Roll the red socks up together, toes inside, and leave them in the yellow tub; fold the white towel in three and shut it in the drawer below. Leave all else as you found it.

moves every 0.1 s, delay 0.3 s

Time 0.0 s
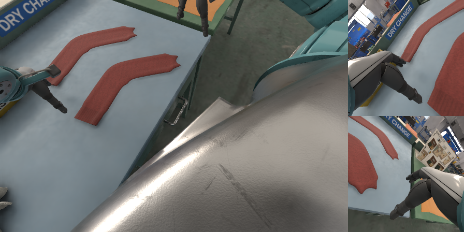C567 R511574365500600500431500572096t515488623i521606624m504606625e594549327 L408586302500600500570500428096t515512623i521394624m504394625e393558221 E457567

hold
R500497500 L500497500
R500491499e502488499 L500491500e508502500
R501483499e504477498 L501483500e514500499
R501477499e504469499 L501476499e516493499
R501473500e504465500 L500473499500500501500e514489499
R500474501e504465500 L500474500e513486500
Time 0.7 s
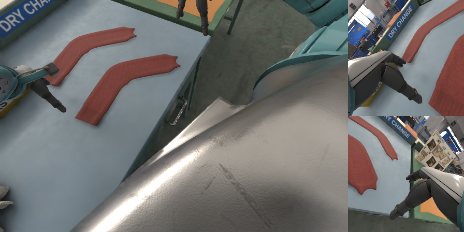C567 R510573365500600500431500572096t515488623i521606624m504606625e594549328 L408586303500600500570500428096t515512623i521394624m504394625e394560222 E457567

R500477500e504466499 L500477500e511485499
R499479500e504468499 L500479500e510485498
R500479500e503468499 L500480500e510485498
R500479500e503467499 L500480501e511485499
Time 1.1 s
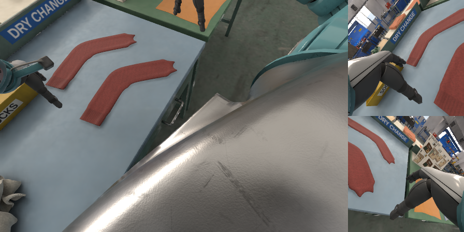C567 R508572368500600500431500572096t515488623i521606624m504606625e592545331 L405584306500600500569500428096t515512623i521394624m504394625e397566225 E457567

R500480500e503465499 L500480500e511485499
R499480501e503463499 L500481500e512486499
R499484501e503459499 L500484501e513488499
R499490501e503461499 L500490501e514494499
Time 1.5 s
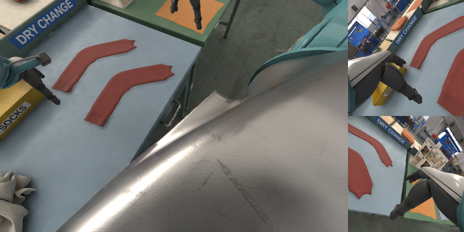C567 R505572371500600500431500572096t515488623i521606624m504606625e591540333 L403584308500600500569500428096t515512623i521394624m504394625e399568227 E457567

R500497500e501476499 L500497500500500499500e510501500
Le505503500
L499501500
hold
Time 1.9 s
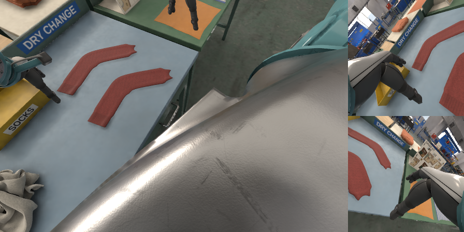C567 R503575373500600500431500572096t515488623i521606624m504606625e590531335 L401587310500600500569500428096t515512623i521394624m504394625e403572229 E457567

hold
B501498501
B505490504
B510477509
B516463514
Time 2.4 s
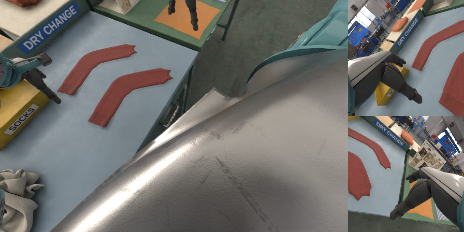C567 R503575373500600500431500572096t515488623i521606624m504606625e590529335 L400587310500600500569500428096t515512623i521394624m504394625e404572229 E457567

B521453518
B524448520
B525447521
B523450520
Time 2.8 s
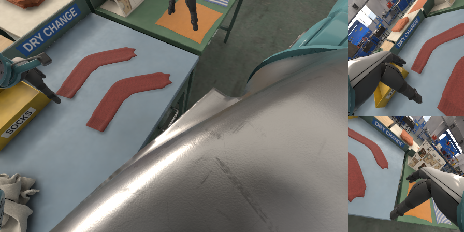C567 R503574373500600500431500572096t515488623i521606624m504606625e591529335 L400587310501600500569500428096t515512623i521394624m504394625e404572229 E457567

B520457517
B515467513
B510479508
hold
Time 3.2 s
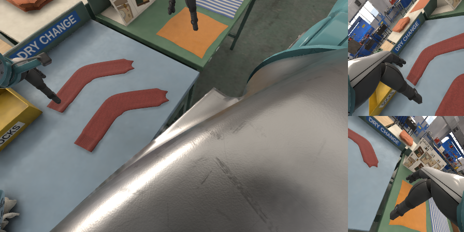C567 R503575373500600500431500572096t515488623i521606624m504606625e590529334 L400587310500600500570500428096t515512623i521394624m504394625e404572228 E457567

hold
hold
hold
hold
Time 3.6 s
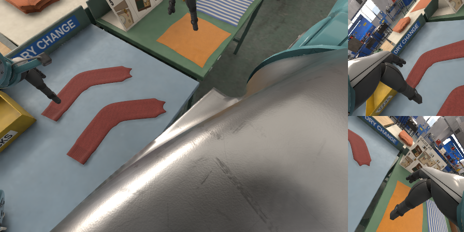C567 R503575373500600500431500572096t515488623i521606624m504606625e590529334 L400587310500600500570500428096t515512623i521394624m504394625e404572228 E457567

hold
hold
hold
hold
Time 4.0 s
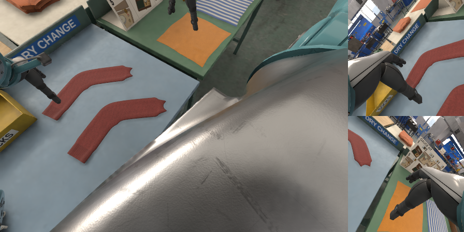C567 R503575373500600500431500572096t515488623i521606624m504606625e590529334 L400587310500600500570500428096t515512623i521394624m504394625e404572229 E457567

E503499
E519495
E547488
E581480
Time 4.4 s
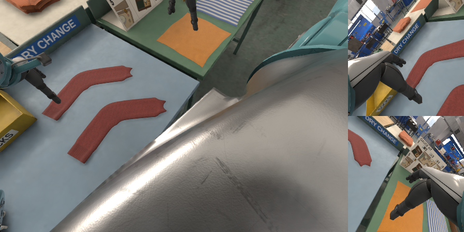C567 R503575373500600500431500572096t515488623i521606624m504606625e590529335 L400587310500600500570500428096t515512623i521394624m504394625e404572229 E457567

E611473
E631468
E638466
E631467
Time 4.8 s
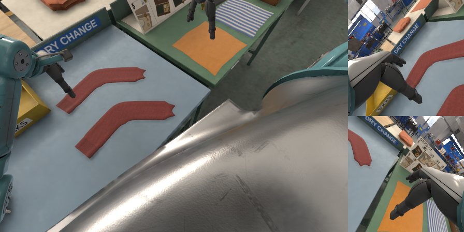C566 R519575371500600500439500579096t515488623i521606624m504606625e601529323 L410588320500600500561500421096t515512623i521394624m504394625e404573239 E463566

E611472
E580480
hold
hold
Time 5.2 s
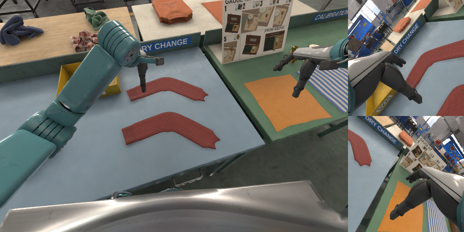C557 R594578330500600500497500600096t515488623i521606624m504606625e633532243 L476590352500600500503500400096t515512623i521394624m504394625e424575290 E499557

hold
hold
hold
hold
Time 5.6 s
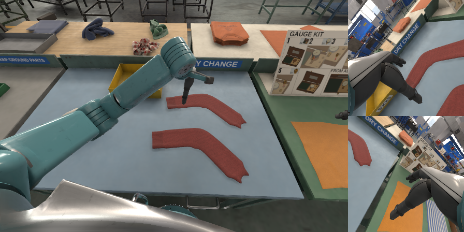C553 R617579299500600500524500597096t515488623i521606624m504606625e631533204 L510592352500600500476500403096t515512623i521394624m504394625e442577306 E515553

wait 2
R498501500500501502500
R494502501501502506500
R489503502501503510500
R485504503501504515500
R480504505502506520500
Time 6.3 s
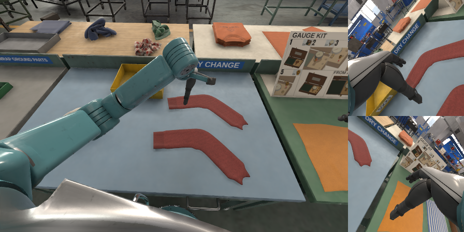C553 R618579298500600500525500597096t515488623i521606624m504606625e631533203 L510592352500600500475500403096t515512623i521394624m504394625e443577307 E515553

R475503507502508525500e500512500
R471501509502510530500e499512503
R468497511501511534500e499514503
R466492513500513539500e499516504
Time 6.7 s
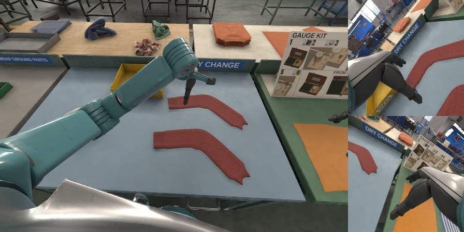C553 R610581299478598503531504595096t515488623i521606624m504606625e631537203 L510592352500600500475500403096t515512623i521394624m504394625e443577307 E515553

R465488515499514543500e498520505
R467482519498515547500e497522507
R470476521495516550500e497521508
R475471523493516553500e496522511
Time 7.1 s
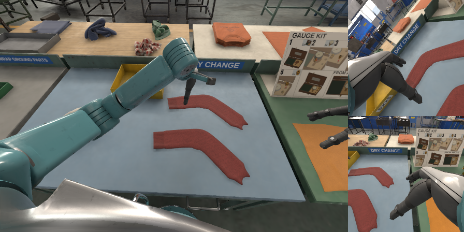C553 R595579304436576510540522589096t515488623i521606624m504606625e631543205 L510592352500600500475500403096t515512623i521394624m504394625e443577307 E515553

R481469526490516556500e495523513
R488469529487515559500e494523516
R495471532484513561500e494522519
R501475534481512562500e493521521
